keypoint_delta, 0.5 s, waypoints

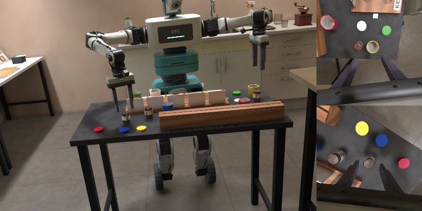R -223 551 1432, 0 100 0, -94 0 -35, 63. L 493 458 1622, 0 100 0, -17 0 99, 74. Base. Camera 642, -4 36 93, 99 10 0

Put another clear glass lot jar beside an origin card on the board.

R499547502500501499500501499 L500500500 B500500500
